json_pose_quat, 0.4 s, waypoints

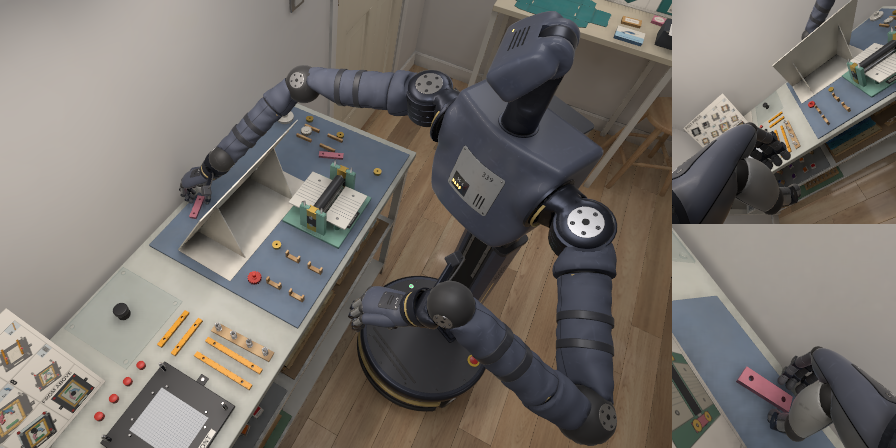R 585 -601 24, 0 0 -100, 73 -68 0, 35, tips 15 22 124, 20 71 125, 4 72 125, -13 73 122, -27 74 109. L 460 121 342, 0 0 -100, -50 87 0, 34, tips 15 -23 125, 21 -72 125, 4 -71 126, -12 -72 122, -27 -74 109. Base. Camera 762 366 1194, -34 -46 -82, -83 56 4
{"right": {"position": [0.585, -0.601, 0.024], "rotation": [0.002, 0.917, 0.399, 0.001], "gripper": 0.035, "thumb": [0.015, 0.022, 0.124], "index": [0.020, 0.071, 0.125], "middle": [0.004, 0.072, 0.125], "ring": [-0.013, 0.073, 0.122], "little": [-0.027, 0.074, 0.109]}, "left": {"position": [0.460, 0.121, 0.342], "rotation": [0.000, -0.258, 0.966, 0.000], "gripper": 0.034, "thumb": [0.015, -0.023, 0.125], "index": [0.021, -0.072, 0.125], "middle": [0.004, -0.071, 0.126], "ring": [-0.012, -0.072, 0.122], "little": [-0.027, -0.074, 0.109]}, "base": [0.000, 0.000, 0.000]}

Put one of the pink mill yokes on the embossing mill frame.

{"right": {"position": [0.585, -0.601, 0.022], "rotation": [0.002, 0.917, 0.399, 0.000], "gripper": 0.026, "thumb": [0.015, 0.026, 0.124], "index": [0.021, 0.067, 0.125], "middle": [0.004, 0.067, 0.125], "ring": [-0.013, 0.067, 0.122], "little": [-0.028, 0.069, 0.109]}, "left": {"position": [0.461, 0.120, 0.342], "middle": [0.004, -0.072, 0.126]}}
